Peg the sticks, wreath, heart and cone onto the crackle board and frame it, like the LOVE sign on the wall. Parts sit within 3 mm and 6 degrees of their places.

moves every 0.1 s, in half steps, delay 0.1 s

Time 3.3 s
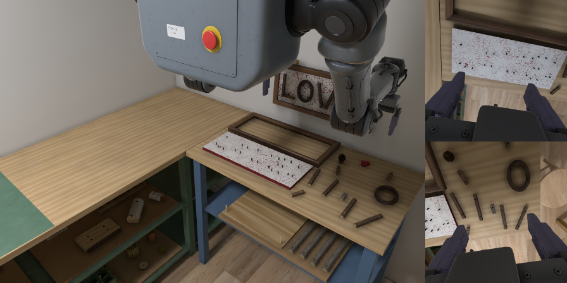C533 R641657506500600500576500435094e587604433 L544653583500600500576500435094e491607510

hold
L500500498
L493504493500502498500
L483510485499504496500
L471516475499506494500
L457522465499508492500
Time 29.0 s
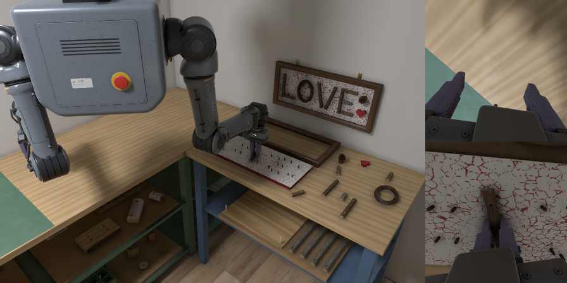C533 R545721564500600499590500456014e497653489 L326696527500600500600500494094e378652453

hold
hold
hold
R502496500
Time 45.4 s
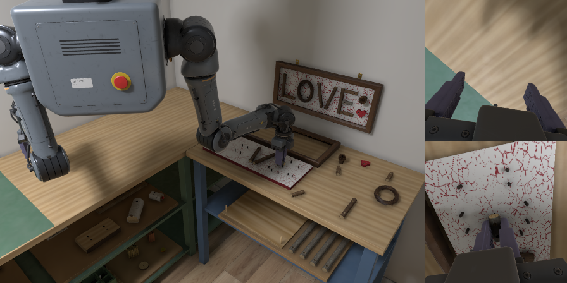C533 R570717542500600500434500425015e500652492 L326696527500600500600500494094e378652453

hold
R502502500
hold
R502502500
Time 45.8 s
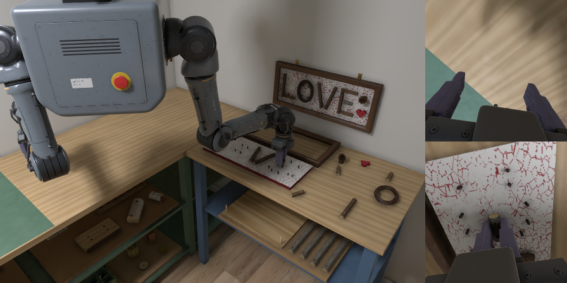C533 R570717542500600500434500425015e501652492 L326696527500600500600500494094e378652453

R500502500
R500504500
R500504500
R500504500
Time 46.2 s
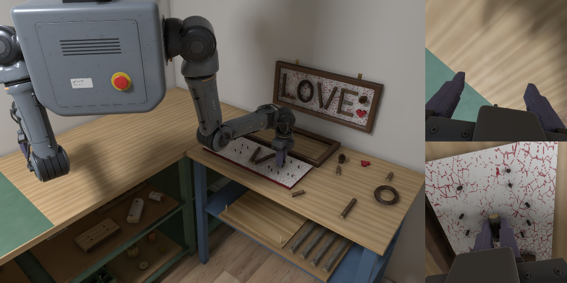C533 R570718542500600500434500425015e500652492 L326696527500600500600500494094e378652453

R500506500
R498510500
R500512500
R500512500
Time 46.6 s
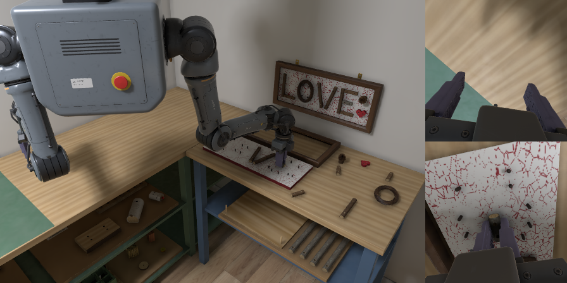C533 R570720542500600500434500425015e500652493 L326696527500600500600500494094e378652453

R500512500
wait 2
R500504500500500500510
R500504500500500500508
hold
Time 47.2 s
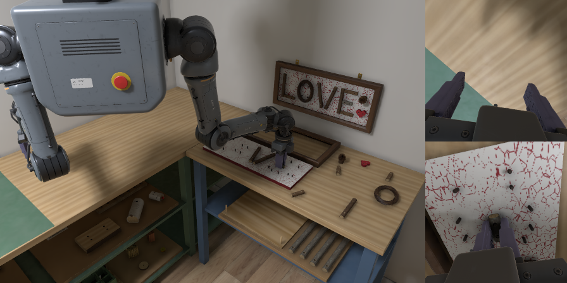C533 R570721542500600500434500425015e499652495 L326696527500600500600500494094e378652453

hold
R500494500
R503476495500498500500
R508458488500494500504
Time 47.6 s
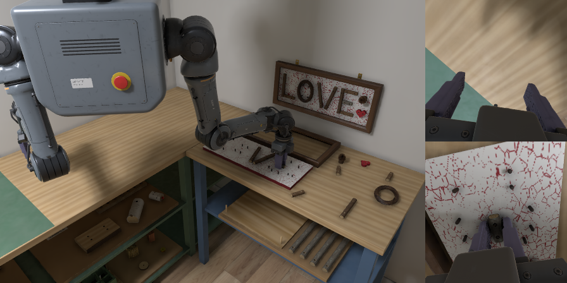C533 R570721542500600500434500425023e499652495 L326696527500600500600500494094e378652453

R521458470500484500500
R536468449500474500508
R544484439500466500500
R544496439500464500512
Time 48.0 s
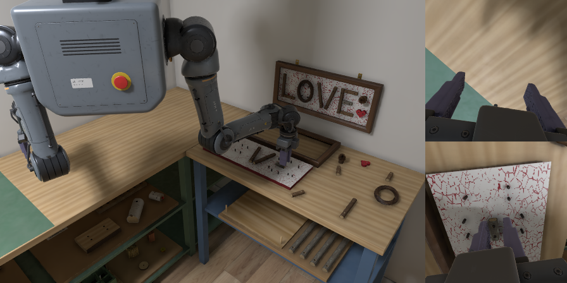C533 R574713536500600500443500417023e502652488 L326696527500600500600500494094e378652453

R542500442500464500500
R541500444500464500503
R539500446500464500500
R538500449500464500503
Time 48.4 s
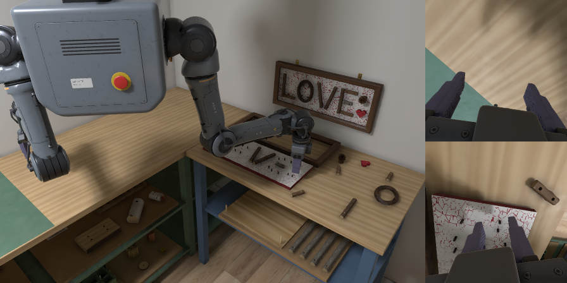C533 R584712523500600500468500405038e504652485 L326696527500600500600500494094e378652453

R536500449500464500500
R534500451500464500503
R534500451498466498500
R536500451500466498500
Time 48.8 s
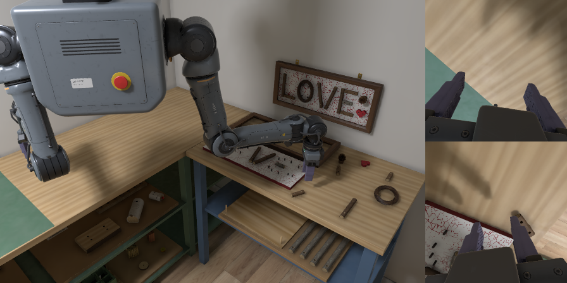C533 R591712511499600501496501400044e506652484 L326696527500600500600500494094e378652453

R536500451500464500500
R534500453500464500500
R536498451500464500500
R536500449500464500500
